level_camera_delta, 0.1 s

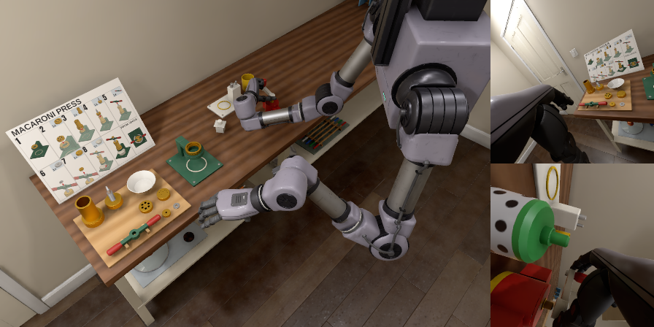R 65 921 1217, 79 36 50, -50 -11 86, 85, tips 15 -2 125, 25 97 125, 5 100 125, -12 43 55, -28 40 51. L -75 772 503, -27 96 11, 96 28 -7, 96, tips 15 12 123, 26 -105 124, 5 -106 125, -16 -106 122, -40 -102 103. Base. Camera 1854, -2 75 66, 100 3 0

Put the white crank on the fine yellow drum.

R499505502501501497485t505554491i498471500m500473498r500500500l500500500 L500500500 B500500500
